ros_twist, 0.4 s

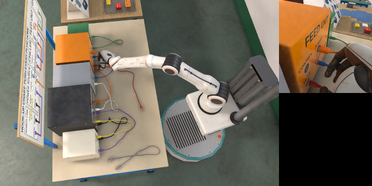R 690 -590 69, 46 -10 -88, -21 -98 0, 12, tips 24 43 154, 26 91 156, 9 61 102, -14 58 88, -31 57 80. Base. Camera 733 342 1683, -15 -35 -93, -94 33 3

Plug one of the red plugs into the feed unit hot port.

twist: {linear: {x: -0.031, y: 0.007, z: 0.016}, angular: {x: 0.00, y: 0.00, z: 0.00}}
gripper: {position: 0.012}
thumb: {thumb_x: 0.002, thumb_y: 0.000, thumb_z: 0.000}
index: {index_x: 0.000, index_y: 0.000, index_z: 0.000}
middle: {middle_x: 0.000, middle_y: -0.001, middle_z: 0.003}
ring: {ring_x: 0.000, ring_y: 0.000, ring_z: 0.003}
little: {little_x: 0.000, little_y: 0.000, little_z: 0.006}
cmd_vel: {linear: {x: 0.000, y: 0.000}, angular: {z: 0.000}}
